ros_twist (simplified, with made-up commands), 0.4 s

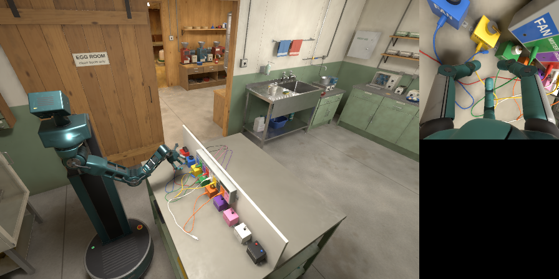R 110 581 1011, 13 58 -80, 98 4 18, 37, tips 0 -27 152, 23 13 153, -23 13 152. Base. Camera 1107 209 1943, -71 42 -56, 49 87 3

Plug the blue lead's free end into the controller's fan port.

twist: {linear: {x: -0.030, y: -0.032, z: -0.048}, angular: {x: -0.60, y: 0.23, z: -0.29}}
gripper: {position: 0.036}
thumb: {thumb_x: 0.000, thumb_y: 0.000, thumb_z: 0.000}
index: {index_x: 0.000, index_y: 0.000, index_z: 0.000}
middle: {middle_x: 0.000, middle_y: 0.000, middle_z: 0.000}
cmd_vel: {linear: {x: 0.000, y: 0.000}, angular: {z: 0.000}}
